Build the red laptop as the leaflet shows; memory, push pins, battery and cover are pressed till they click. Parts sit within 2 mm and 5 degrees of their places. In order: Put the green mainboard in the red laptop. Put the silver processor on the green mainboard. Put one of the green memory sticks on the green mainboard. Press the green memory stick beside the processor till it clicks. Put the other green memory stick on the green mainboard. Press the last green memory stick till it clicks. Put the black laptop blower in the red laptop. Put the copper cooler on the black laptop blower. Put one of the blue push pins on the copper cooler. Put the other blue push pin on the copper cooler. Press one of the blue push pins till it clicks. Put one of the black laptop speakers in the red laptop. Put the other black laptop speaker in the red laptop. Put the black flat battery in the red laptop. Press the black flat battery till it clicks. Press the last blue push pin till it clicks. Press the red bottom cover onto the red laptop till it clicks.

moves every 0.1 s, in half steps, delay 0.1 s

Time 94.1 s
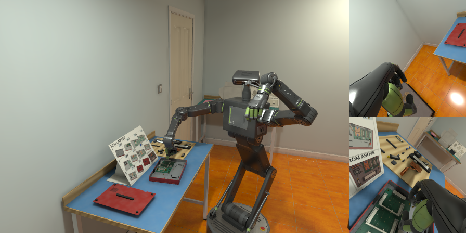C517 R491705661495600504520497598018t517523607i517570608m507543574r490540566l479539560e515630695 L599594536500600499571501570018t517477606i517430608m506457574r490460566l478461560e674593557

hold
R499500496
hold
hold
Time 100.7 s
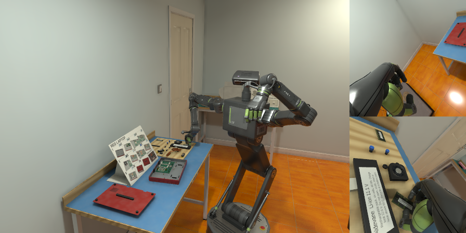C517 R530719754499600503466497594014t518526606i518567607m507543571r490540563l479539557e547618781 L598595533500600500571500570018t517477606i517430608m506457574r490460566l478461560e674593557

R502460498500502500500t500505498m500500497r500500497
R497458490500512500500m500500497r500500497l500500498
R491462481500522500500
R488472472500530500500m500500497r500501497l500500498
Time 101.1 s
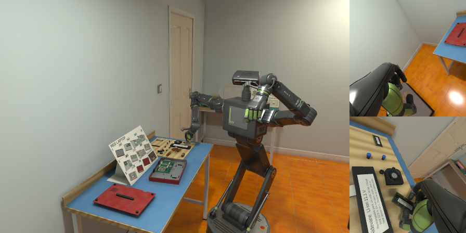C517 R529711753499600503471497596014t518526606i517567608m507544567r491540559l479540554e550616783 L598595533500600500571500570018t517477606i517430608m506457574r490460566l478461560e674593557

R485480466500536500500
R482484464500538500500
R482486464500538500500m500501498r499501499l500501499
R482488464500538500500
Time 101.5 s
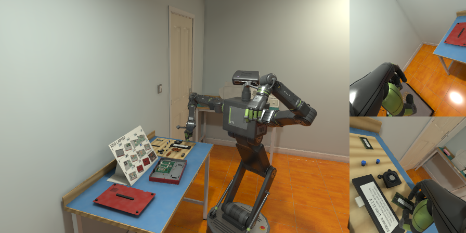C517 R526707746500600504497496600014t518526606i517567608m507544564r491541557l479540552e542620778 L597595533500600500571500570018t517477606i517430608m506457574r490460566l478461560e674593557

R484490464500538500500
R484490464500538500500t499505498r500501499l500501499
R484490464500538500500
R482492462500538502500
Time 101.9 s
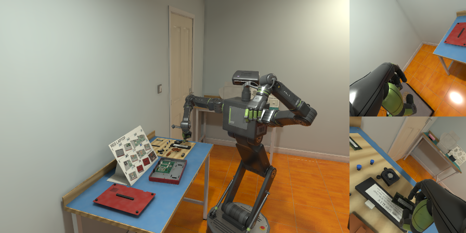C517 R523705739501600504522496598015t517526606i517567608m507545563r490542557l479541551e537622773 L598595533500600500571500570018t517477606i517430608m506457574r490460566l478461560e674593557

R482492464500538500500
R484492464498538500500
R484494464498538500500
R484494464500538500500
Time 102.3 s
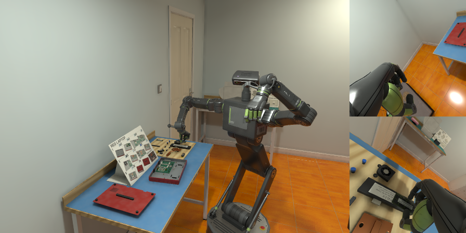C517 R518703730502600503551496586014t517527606i517567608m507545563r490542556l478542551e529624766 L597595533500600500571500570018t517477606i517430608m506457574r490460566l478461560e674593557

R484494464500538500500
R482494464498538500500
R482494464498538500500
R484494464500538500500
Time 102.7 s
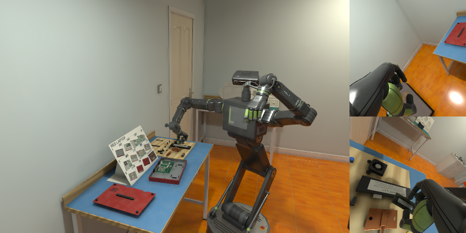C517 R515702722503600502574496568014t517527606i517567608m507545563r490542556l478542551e526625760 L597595533500600500571500570018t517477606i517430608m506457574r490460566l478461560e674593557

R484496464500538502500
R484496464500538502500
R484496464498538500500
R484496464498538500500
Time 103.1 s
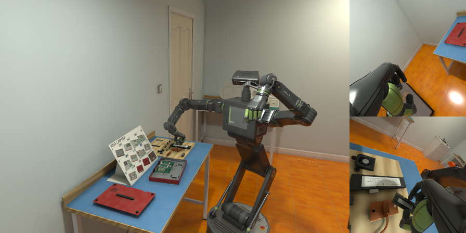C517 R511702713503600502590496544014t517527606i517567608m507545563r490542556l478542551e523626756 L597595533500600500571500570018t517477606i517430608m506457574r490460566l478461560e674593557

R484498464500538500500
R484496464500538500500
R484496464500538500500e489496481
R482498464500538502500e491500483
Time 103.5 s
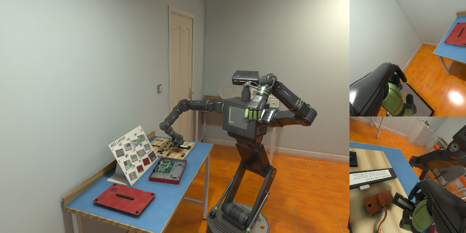C517 R507701705504600501599496517014t517527606i517567608m507545563r490542556l478542551e521627752 L597595533500600500571500570018t517477606i517430608m506457574r490460566l478461560e674593557

R482498464498538502500e492502485
R484498464498538500500
R484496464498538500500
R484496464500538500500
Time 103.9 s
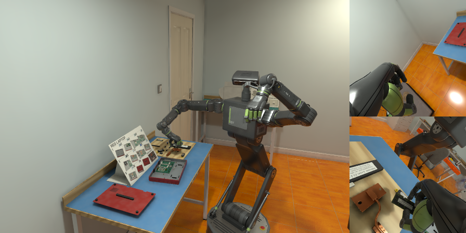C517 R503701698504600500600496492014t517527606i517567608m507545563r490542556l478542551e519627750 L598595533500600500571500570018t517477606i517430608m506457574r490460566l478461560e674593557

R484498464500538500500
R484498464498538502500
R484498464498538502500
R485498466500538500500
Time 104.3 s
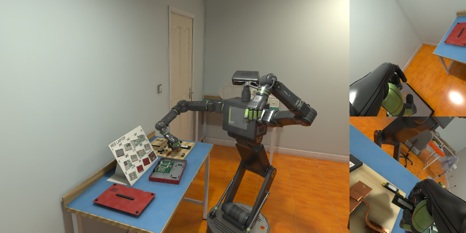C517 R499701689503600499592497461014t517527606i517567608m507545563r490542556l478542551e519628748 L597595533500600500571500570018t517477606i517430608m506457574r490460566l478461560e674593557

R484500464500538500500
R484500464498538500500
R484500464498538500500
R484500464500538502500
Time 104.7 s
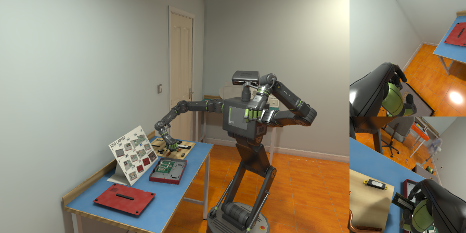C517 R495702681503600498577496436014t517527606i517567608m507545563r490542556l478542551e518629747 L597595533500600500571500570018t517477606i517430608m506457574r490460566l478461560e674593557

R484500464500538502500
R484498464498538500500
R484500464498538500500
R484500464500538502500
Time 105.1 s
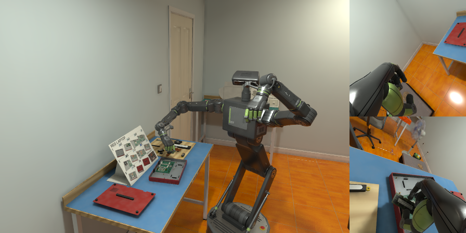C517 R492702674503600497559496419014t517527606i517567608m507545563r490542556l478542551e518629747 L598595533500600500571500570018t517477606i517430608m506457574r490460566l478461560e674593557

R484502464500538502500
R484502464498538500500
R485502466498538500500
R485502466500538502500
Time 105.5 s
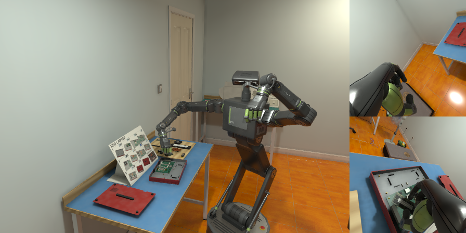C517 R488703665502600497530496405014t517527606i517567608m507545563r490542556l478542551e518629745 L598595533500600500571500570018t517477606i517430608m506457574r490460566l478461560e674593557

R484502464500538502500
R486504464498538500500
R486504464498538500500e491488479
R487508468500536500500
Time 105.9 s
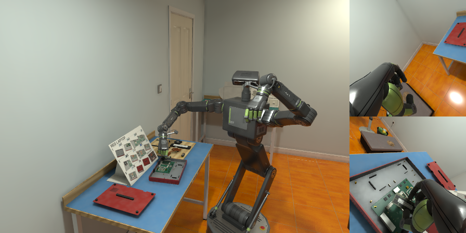C517 R484704657501600496503496400014t517527606i517567608m507545563r490542556l478542551e516628742 L598595533500600500571500570018t517477606i517430608m506457574r490460566l478461560e674593557

R488508472500532502500
R491508479500526502500
R493504483500520500500
hold
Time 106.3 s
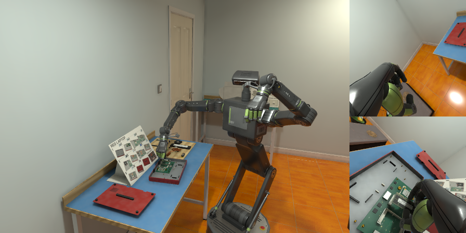C517 R481706651499600497481497402014t517527606i517567608m507545563r490542556l478542551e514626737 L598595533500600500571500570018t517477606i517430608m506457574r490460566l478461560e674593557

R500498498498504500500
hold
hold
hold
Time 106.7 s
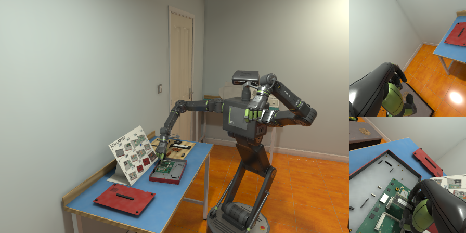C517 R481707651499600496477496403014t517527606i517567608m507545563r490542556l478542551e514625737 L598595533500600500571500570018t517477606i517430608m506457574r490460566l478461560e674593557

hold
R502498502
R505498503
hold
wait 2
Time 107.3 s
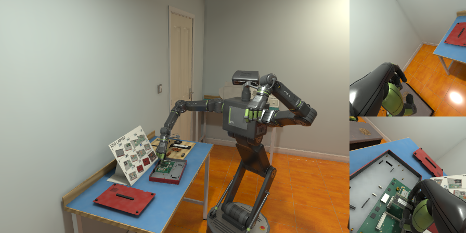C517 R481707651499600496478496403014t517527606i517567608m507545563r490542556l478542551e515625738 L598595533500600500571500570018t517477606i517430608m506457574r490460566l478461560e674593557

R498508502500500498500
R496518503499500496500
R498526500497500494500
R496528501495500495500
